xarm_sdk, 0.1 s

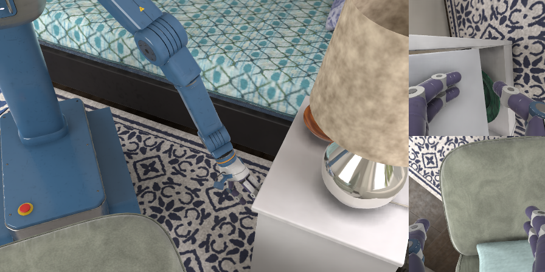R 659 -225 754, 0 0 -100, 0 100 0, 126, tips 0 -75 146, 12 74 147, -12 74 147. L 513 559 390, 48 31 -82, -69 -44 -57, 44, tips 0 31 145, 12 -29 147, -12 -32 147. Camera 1192 188 1459, -66 22 -72, 33 94 -1
right.set_servo_cartesian([658.9, -224.8, 754.5, 180.0, -0.2, -180.0])
right.set_gripper_position(850)
right.move_thumb(0.0, -74.9, 145.6)
right.move_index(11.5, 73.6, 146.7)
right.move_middle(-11.5, 73.6, 146.7)
left.set_servo_cartesian([512.6, 558.8, 390.3, -145.1, 0.0, -57.3])
left.set_gripper_position(297)
left.move_thumb(0.0, 30.7, 145.4)
left.move_index(11.5, -29.2, 146.6)
left.move_middle(-11.5, -31.7, 147.0)

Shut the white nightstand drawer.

right.set_servo_cartesian([659.1, -224.7, 754.3, 180.0, -0.1, -180.0])
left.set_servo_cartesian([519.8, 566.3, 390.6, -145.1, 0.0, -57.3])
left.set_gripper_position(310)
left.move_thumb(0.0, 30.8, 145.4)
left.move_index(11.5, -29.3, 146.6)
left.move_middle(-11.5, -35.6, 147.7)
